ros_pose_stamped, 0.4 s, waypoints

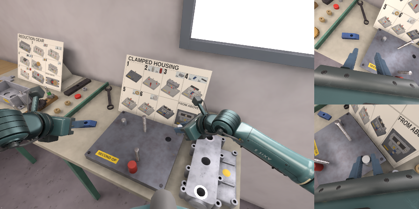R 513 -76 963, 49 51 -70, 72 -70 -1, 24. L 449 296 1050, 70 -7 -71, -10 -99 0, 45. Base. Head 2 41. Camera 113 3 1434, 75 2 -66, 3 -100 0
right_pose: {position: {x: 0.5129, y: -0.0758, z: 0.9627}, orientation: {x: -0.851, y: -0.357, z: -0.354, w: 0.153}}
right_gripper: {position: 0.0240}
left_pose: {position: {x: 0.4488, y: 0.2956, z: 1.0498}, orientation: {x: 0.923, y: -0.047, z: 0.381, w: 0.017}}
left_gripper: {position: 0.0453}
base: {forward: 0.0000, left: 0.0000, turn_left: 0.000}
head: {pan: 0.032, tilt: 0.721}

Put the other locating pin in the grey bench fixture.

right_pose: {position: {x: 0.5067, y: -0.0398, z: 0.9420}, orientation: {x: -0.850, y: -0.359, z: -0.354, w: 0.154}}
right_gripper: {position: 0.0000}
base: {forward: -0.0001, left: 0.0001, turn_left: 0.000}
